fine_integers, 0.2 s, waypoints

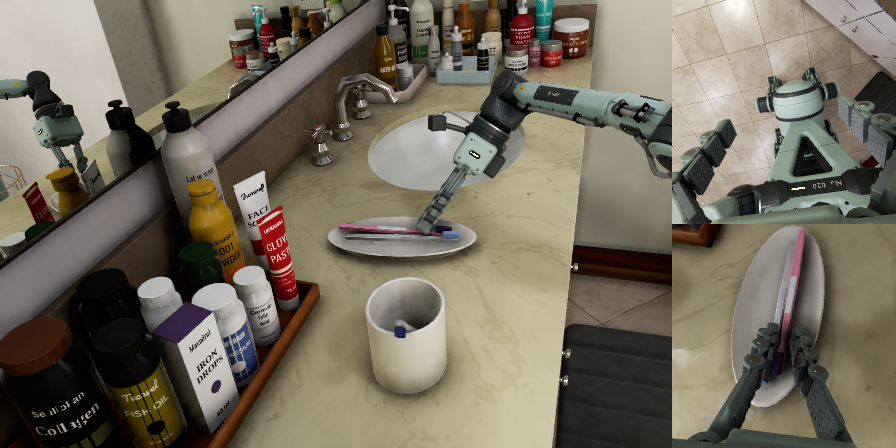R 351 -863 34, 62 -10 -78, -55 -77 -33, 17. L 394 26 249, 0 0 -100, 0 -100 0, 116. Camera 757 -136 559, -27 -81 -53, -91 39 -13
35098,-86298,3423,-26598,10135,-9814,1746,39443,2609,24933,31412,-2,4,11600

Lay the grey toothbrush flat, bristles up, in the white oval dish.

35060,-86335,3678,-26596,10133,-9798,1749,39445,2618,24931,31412,-3,3,11600
